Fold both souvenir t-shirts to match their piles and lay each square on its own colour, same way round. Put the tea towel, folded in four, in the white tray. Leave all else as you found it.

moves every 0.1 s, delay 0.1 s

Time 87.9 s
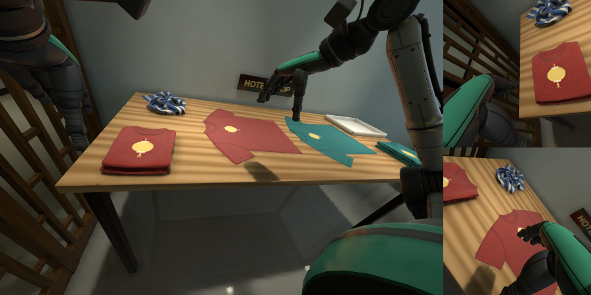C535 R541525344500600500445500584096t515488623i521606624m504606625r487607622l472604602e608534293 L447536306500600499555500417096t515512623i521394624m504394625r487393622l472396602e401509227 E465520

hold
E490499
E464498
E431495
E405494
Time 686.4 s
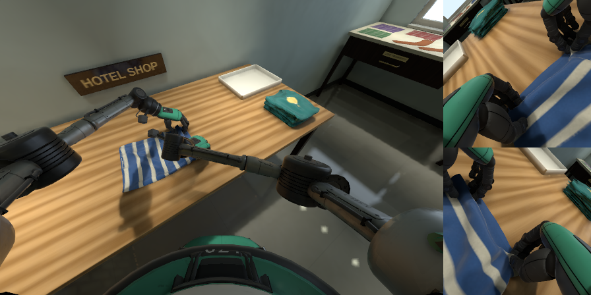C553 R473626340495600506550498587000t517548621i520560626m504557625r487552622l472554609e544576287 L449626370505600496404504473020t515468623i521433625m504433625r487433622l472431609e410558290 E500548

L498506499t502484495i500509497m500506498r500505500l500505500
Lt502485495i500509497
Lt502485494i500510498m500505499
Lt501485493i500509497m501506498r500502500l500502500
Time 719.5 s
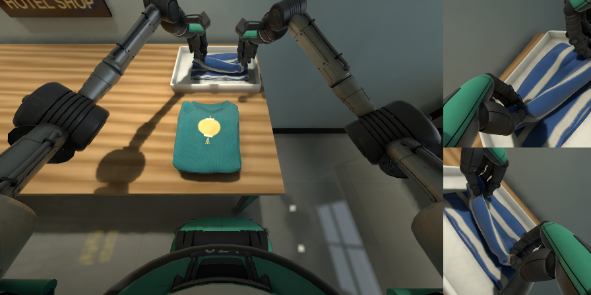C561 R521579388494599510462488592000t517548621i521560626m504554624r487551622l472553609e576555291 L479580397506599510462512408000t517454622i522441626m504443625r487448621l472446609e430550295 E500548

R500499510506500500500 L500499510506500500500
R500504509505500500500 L500503509505500500500
R500506508503500500500 L500505508503500500500
R500509505 L500507506
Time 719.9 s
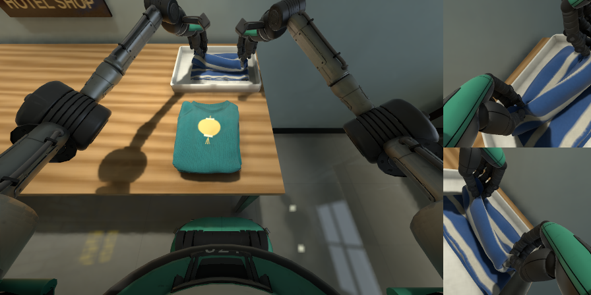C561 R520579392494598517462482591000t517548621i521560626m504554624r487551622l472553609e575556291 L480581401507598517462518409000t517454622i522441626m504443625r487448621l472446609e432550295 E500548

R500511502 L500507503
R500510500 L500506501
R500507500499500500500 L500505500499500500500
R500503500
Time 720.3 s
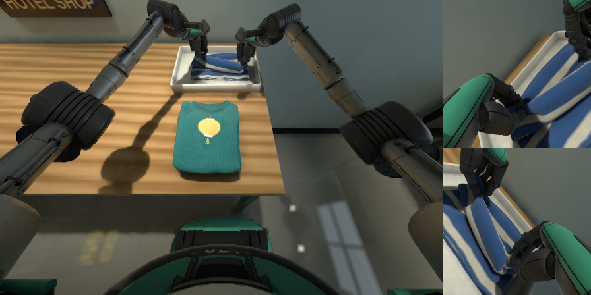C561 R521583393494598518462481591000t517548621i521560626m504554624r487551622l472553609e574557291 L479584402507598517462518409000t517454622i522441626m504443625r487448621l472446609e433550296 E500548

hold
hold
R500495499501500500500 L500496499501499500500
R500490500502500500500 L500492499502499500500
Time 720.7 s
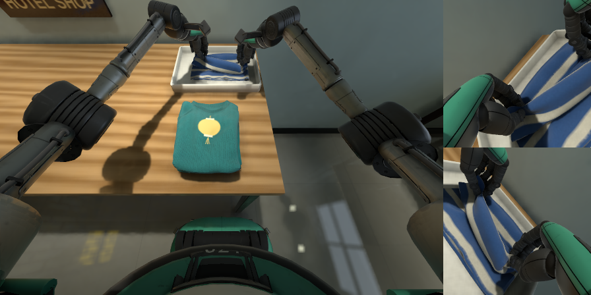C561 R520583393494598517462482591000t517548621i521560626m504554624r487551622l472553609e574557291 L480583402507598517463518409000t517454622i522441626m504443625r487448621l472446609e433550296 E500548

R500484500503500500500 L500487499504500500500
R500480500505501500500 L500484499505500500500
R500478501506501500500 L499483499506500500500
R500479502506500500500e506495500 L500484500507500501500
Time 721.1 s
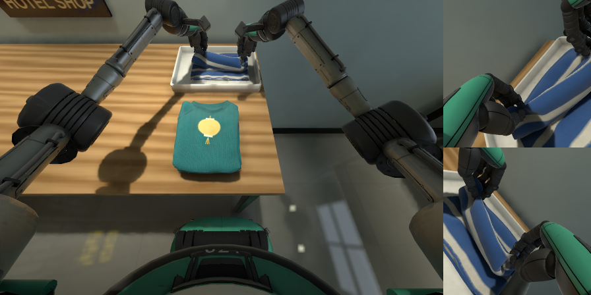C561 R520576394494597524463476590000t517548621i521560626m504554624r487551622l472553609e575556291 L479577402507597524463524410000t517454622i522441626m504443625r487448621l472446609e430551295 E500548

R500479505507500500500e505494501 L500485502507500500500
R500480507508500500500 L500486504508500500500
R500482509508500500500 L500487505508500500500
R500483511508500500500 L500489506508500500500
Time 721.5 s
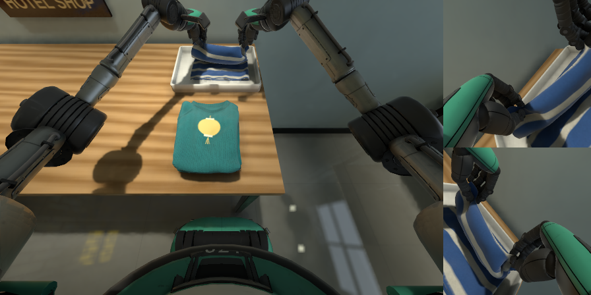C561 R520567397494594534463466586000t517548621i521560626m504554624r487551622l472553609e577554291 L480571404506594534463534414000t517454622i522441626m504443625r487448621l472446609e428552294 E500548

R500485513509500500500 L500490508509500500500
R500486514509500500500 L500491510509500500500
R500487515510500500500 L500492510509500500500
R500487516510500501500 L500492511510500500500
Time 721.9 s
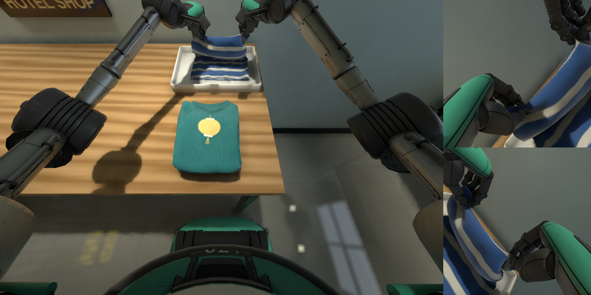C561 R520561403494589546462455581000t517548621i521560626m504554624r487551622l472553609e575553292 L480567409506589546463545419000t517454622i522441626m504443625r487448621l472446609e428552294 E500548

R500489516510500501500 L500494511510500500500
R500490517510500500500 L500494512510500500500
R500492518510500500500 L500495512509500500500
R500493519509500500500 L499495513509500500500
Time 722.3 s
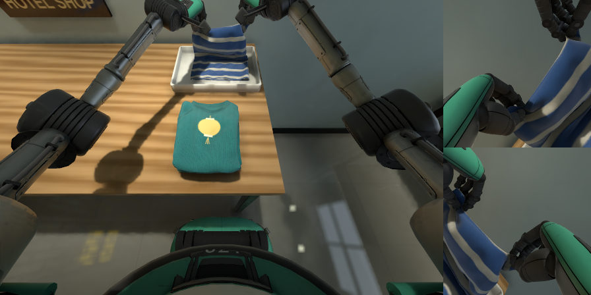C561 R520557411493581558462444574000t517548621i521560626m504554624r487551622l472553609e572552293 L480565414507581558463556426000t517454622i522441626m504443625r487448621l472446609e430553294 E500548

R500495519509500500500 L499497514510499500500
R500496519510501500500 L500499515510499500500
R500501519511501500500 L500502516510500500500
R500504519510500500500 L499503517510500500500
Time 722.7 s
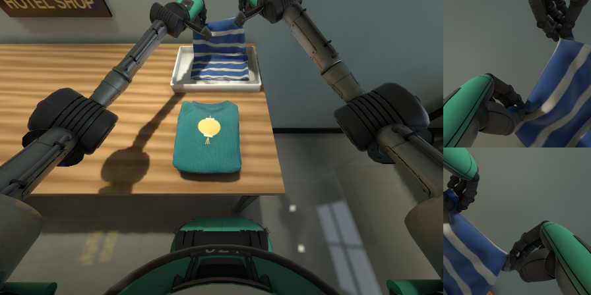C561 R520555420494572569463435566000t517548621i521560626m504554624r487551622l472553609e566550295 L480564421506572569463566434000t517454622i522440626m504443625r487448621l472446609e435553295 E500548

R500506515508500500500 L499506514508500500500
R500505510506500500500 L500505509506500500500
L500502504
R500500501
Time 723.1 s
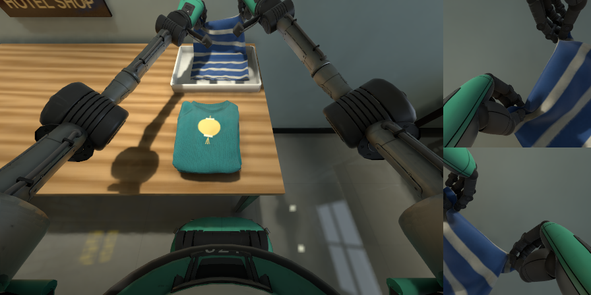C561 R520557425494566574462429560000t517548621i521560626m504554624r487551622l472553609e562549296 L479566426507566575463571440000t517454622i522440626m504443625r487448621l472446609e439551296 E500548

L500499500
hold
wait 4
L501499499
hold
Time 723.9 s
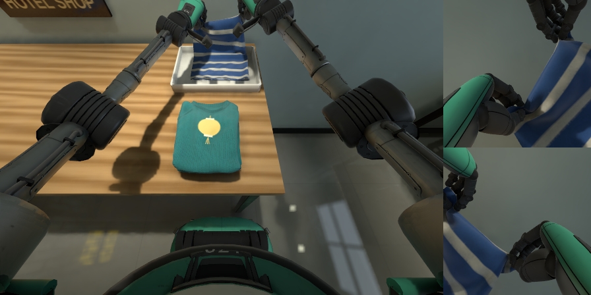C561 R520557425494566575462429560000t517548621i521560626m504554624r487551622l472553609e562549296 L479566426506566575463571440000t517454622i522440626m504443625r487448621l472446609e440551296 E500548

hold
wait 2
R500501497499500500500 L500503498498500500500
R500503493496500501500 L500506495496500500500
R500505488493500501500 L499507491493500501500
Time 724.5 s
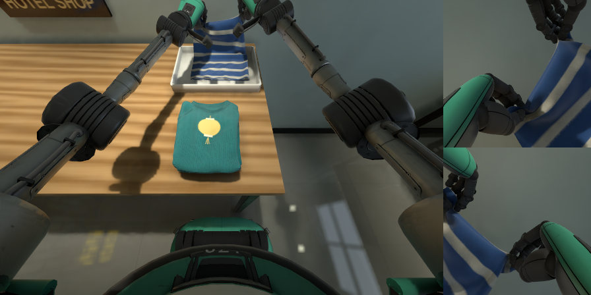C561 R520558424494567574462430561000t517548621i521560626m504554624r487551622l472553609e563550296 L480567425506568573463570439000t517454622i522440626m504443625r487448621l472446609e439552296 E500548

R500506483491500500500 L499507488491500500500
R501506481491500500500 L500506487491500500500
R501505481491500500500 L500505487491500500500e487499498
R500505481491500500500 L500503487491500500500
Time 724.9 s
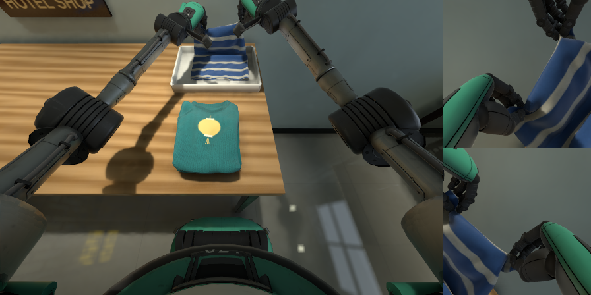C561 R521561417493576565463438569000t517548621i521560626m504554624r487551622l472553609e569554294 L480570420506576565463562431000t517454622i522440626m504443625r487448621l472446609e434553295 E500548

R500505481491499500500 L499502487491500500500
R500506481490499500500 L500504487490500500500
R500507482490500500500e511499498 L500504488490500500500
R500508483490500500500 L500505489490500500500
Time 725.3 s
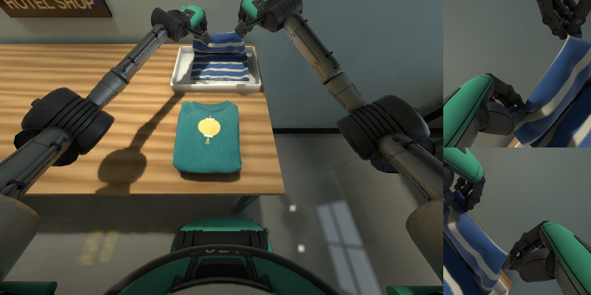C561 R520564409493584554463448577000t517548621i521560626m504554624r487551622l472553609e573555292 L480572414506584554463552423000t517454622i522441626m504443625r487448621l472446609e430552294 E500548

R501510484491500500500 L500505489491500500500
R500512484490500500500 L500506489491500500500
R500512485490500499500 L500507489490500500500
R500512486490499499500 L500507490490500500500
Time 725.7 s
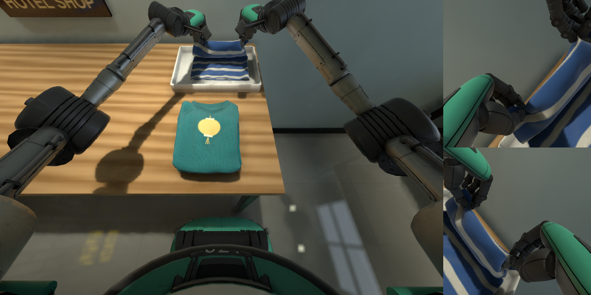C561 R520569402493591542463459583000t517548621i521560626m504554624r487551622l472553609e576555291 L480575409506591542463541416000t517454622i522441626m504443625r487448621l472446609e429552294 E500548

R500514487491499500500 L500507490491501500500
R500515488491500500500 L501508491491501500500
R500516489491500500500 L500509491491500500500
R500517490490500500500 L500509492491500500500
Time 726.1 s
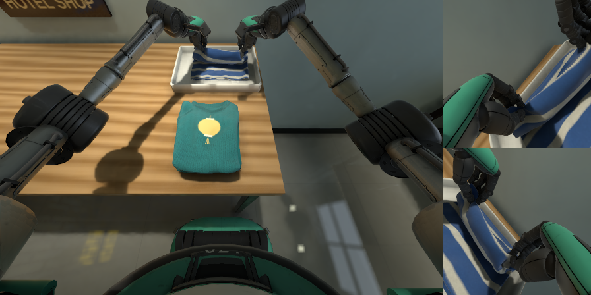C561 R520575396493595529462471588000t517548621i521560626m504554624r487551622l472553609e576556290 L480579405506596529463529412000t517454622i522441626m504443625r487448621l472446609e430551295 E500548

R500517492490500500500 L500510493490500500500
R499513494492500500500 L500508495492500500500
R500510496494500500500 L501506496494500500500
R500505498
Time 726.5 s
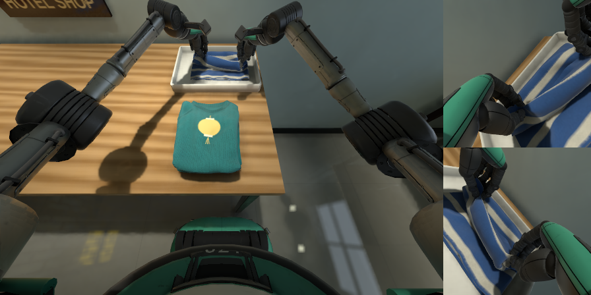C561 R520582392493598517462482591000t517548621i521560626m504554624r487551622l472553609e575556291 L480583402506598517463518409000t517454622i522441626m504443625r487448621l472446609e432550296 E500548

hold
hold
hold
R500500498499500499500 L500500499499500500500
R500501496t501515493i499483494m500496498r500501500l500501500 L500500497499499501500t501483492i498515494m501506497r500499500l500499500
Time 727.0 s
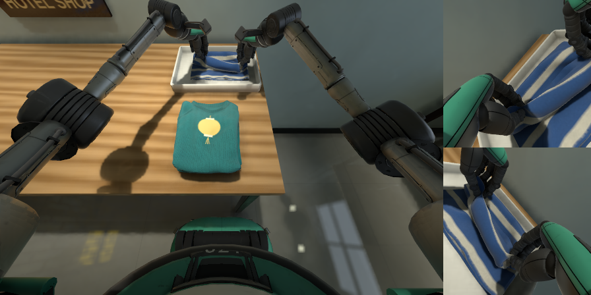C561 R520583392493599515462484591000t517548621i521560626m504554624r487551622l472553609e574556291 L480583401506599515463516409000t517454622i522441626m504443625r487448621l472446609e433549296 E500548

R500501495499501499500t499499500i500493497m500502500r500507500l500506500 L499500495499499501500t499498499i499506498m500500499r500494500l500493500
R501501494498502499500t498489503i500497499m500504501 L499501493498499501500t498509502i499502499m500498500r500493500
R501501494498502499500t498481503i500503499m500510501r500510500l500511500 L499502493497498501500t498517502i500495499m500492500r501492500l500489500
R501502494498501499500t498485503i500500499m500504501r500504500l501504500 L499502493t498512502i500498500m500497501r500496500l500497500
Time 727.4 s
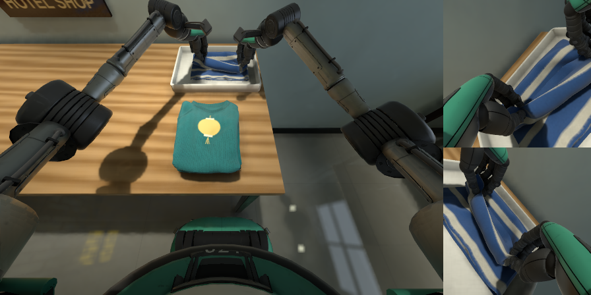C561 R521584390495599513464486592001t516542623i521559625m504557625r487557622l472559609e575557290 L479584399505599513464514408003t516459623i521442625m504442625r487442621l472440609e431550295 E500548

R501502494497501499500t499488501i500506500m500507500r500507500l501507500 L499502493497499501500t499511501i500493501m500494501r500493500l500494500
R501502494496501498500t500497500i500502500m500502500r500503500l500502500 L499502493496499501500t500504500i500497500m500498500r500496500l500497500
R501502494495501498500t500494500i500508501m500507500r500508500l500508500 L500502493495499502500t500507500i500493500m500492500r500491500l500491500
R501502494495502498500t500494500i500508500m500507500r500508500l500508500 L500503492495498502500t500506500i500493500m500493500r500492500l500492500
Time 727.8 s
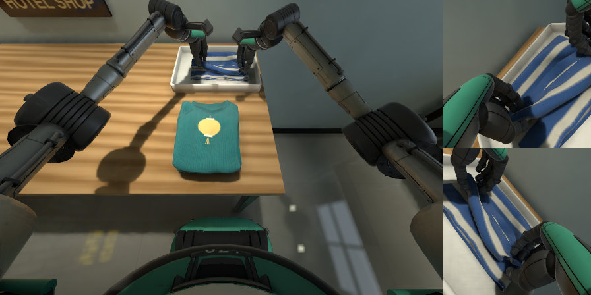C561 R521585387497600508465491593020t515529624i521563625m504564625r487564622l472566609e575557291 L479585396503600508466509406022t515472624i521435625m504435625r487435621l472433609e431550295 E500548

R500502493496502499500 L500502491496498501500r500494500
R500503493497501499500 L499502491497499501500
R500503493497501499500 L500502490497499501500
R500501493496501499500 L500502488496499501500
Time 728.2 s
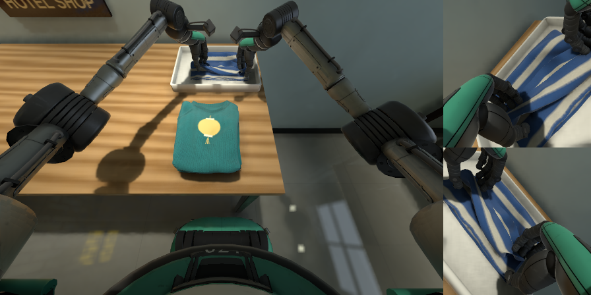C561 R521586384499600503467497594033t514523624i521571625m504571625r487572622l473573609e575557291 L479586392501600503468503405033t514477624i521429625m504429626r487428621l472426609e430551295 E500548

R500500493495501498500 L501502486495499501500
R499500493495502498500 L501500485495499502500
R499500492496502498500 L501499484496498502500e493499499
R499498491496501499500 L500498484496498501500
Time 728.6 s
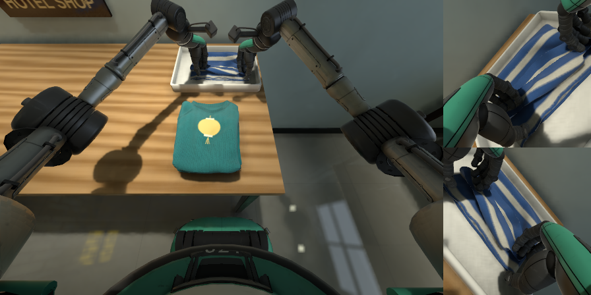C561 R521587381501600496470504595033t514523624i521571625m504571625r487572622l473573609e574556291 L479587386499600496470496405034t514477624i521429625m504429626r487428621l472426609e427552294 E500548

R499498492496501499500 L500498485495499501500
R499498492495501499500 L501499485495499501500
R500498493496501499500 L501499487496499501500
R500498495497501499500 L500498489497499501500
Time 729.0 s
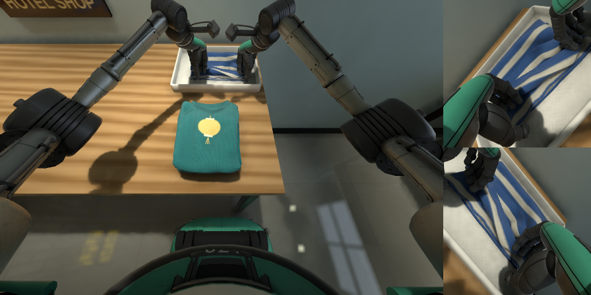C561 R521586377503599490471511595033t514523624i521571625m504571625r487572622l473573609e574555291 L479587379497599490472490405034t514477624i521429625m504429626r487428621l472426609e425552293 E500548

R500498497499501499500 L500498493498499501500
hold
hold
hold
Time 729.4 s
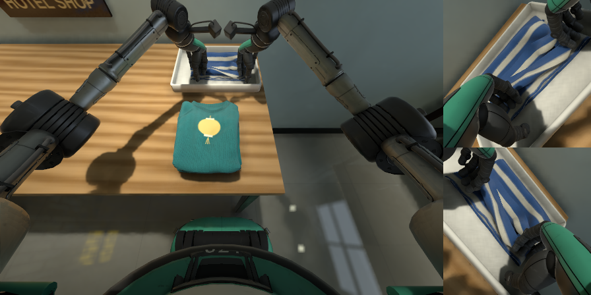C561 R521586376504599488472512595033t514523624i521571625m504571625r487572622l473573609e574555292 L479586377496599488473487404034t514477624i521429625m504429626r487428621l472426609e424552293 E500548

hold
R500496500 L500495500
R500491500 L500491500501501500500
R501485501501499500500 L499485501502502499500
R502482501502498501500 L497482501502502499500
